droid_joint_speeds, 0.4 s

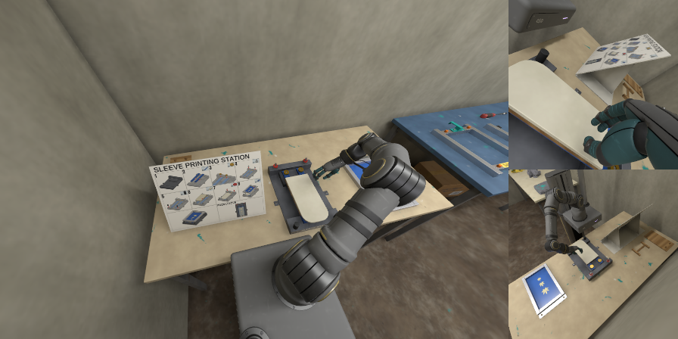R joints 67 49 27 75 11 82 -127, 389 -270 132, 0 0 -100, 19 98 0, 25, tips 15 46 99, 17 82 105, 3 83 105. Torso joints 589. Base. Camera 14 142 737, 62 -14 -77, -22 -98 0

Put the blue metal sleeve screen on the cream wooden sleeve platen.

[0.00, 0.00, 0.00, 0.00, 0.00, 0.00, 0.00, 0.70, 0.000, 0.000, 0.000, 0.000, 0.000, 0.000, 0.000, 0.000, 0.000, 0.000, -0.009, -0.256, 0.004]
